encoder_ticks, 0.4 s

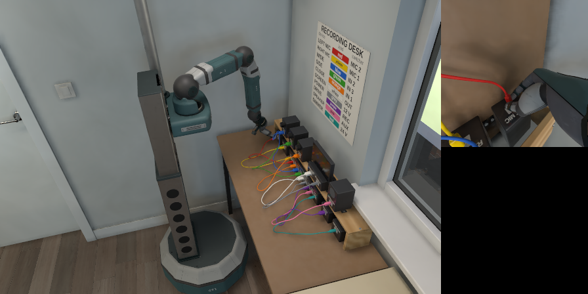R joints -26 78 99 -31 -92, 539 193 43, 68 -34 -65, -7 85 -52, 1, tips 15 36 124, 16 59 125, 7 45 63. Torso joints 804. Base. Camera -13 -1339 1219, 12 79 -60, 97 -21 -9
1755,2932,3177,1697,996,1,15,36,124,16,59,125,7,45,63,804,0,0,2048

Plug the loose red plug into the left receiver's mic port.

1758,2933,3171,1702,994,0,16,43,122,17,52,123,7,45,63,804,0,0,2048
